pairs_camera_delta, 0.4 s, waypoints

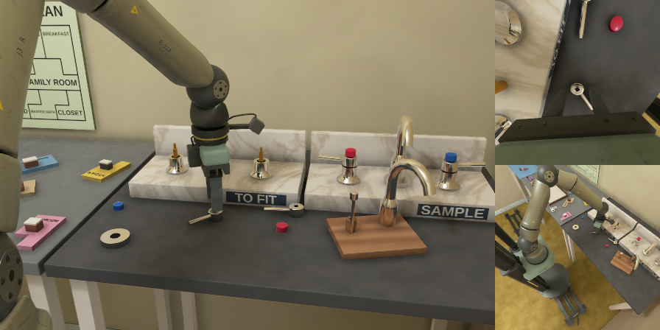R -64 66 911, 3 92 39, 23 38 -90, 45. Base. Camera 460, -3 -92 -39

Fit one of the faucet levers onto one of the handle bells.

position x=+1 y=+26 z=+11 rotation rx=-0.1 ry=+0.4 rz=+0.2 | base forward=+0 left=+0 turn_left=+0.0
